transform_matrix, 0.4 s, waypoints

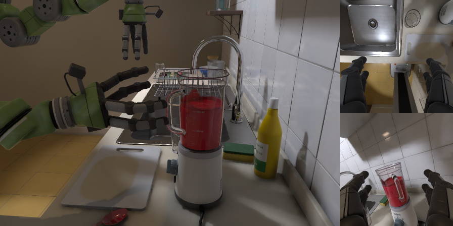R 733 -273 280, 93 34 15, 37 -89 -27, 122, tips 18 -69 147, 18 69 147, -18 69 147, -18 -69 147. L 626 112 315, 0 0 -100, 0 -100 0, 126, tips 18 74 147, 18 -74 147, -18 -74 147, -18 74 147. Camera 816 -786 419, -8 94 -33, 100 9 0
right matrix: -0.042 0.367 0.929 0.733 -0.302 -0.891 0.338 -0.273 0.952 -0.266 0.148 0.280; gripper: 0.122; thumb: 0.018 -0.069 0.147; index: 0.018 0.069 0.147; middle: -0.018 0.069 0.147; ring: -0.018 -0.069 0.147
left matrix: 1.000 0.000 -0.002 0.626 0.000 -1.000 0.001 0.112 -0.002 -0.001 -1.000 0.315; gripper: 0.126; thumb: 0.018 0.074 0.147; index: 0.018 -0.074 0.147; middle: -0.018 -0.074 0.147; ring: -0.018 0.074 0.147

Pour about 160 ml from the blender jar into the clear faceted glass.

right matrix: -0.003 0.510 0.860 0.721 -0.011 -0.860 0.510 -0.266 1.000 -0.008 0.008 0.242; thumb: 0.018 -0.069 0.146; index: 0.018 0.069 0.146; middle: -0.018 0.069 0.146; ring: -0.018 -0.069 0.146
left matrix: 1.000 0.000 -0.001 0.626 0.000 -1.000 0.001 0.112 -0.001 -0.001 -1.000 0.315
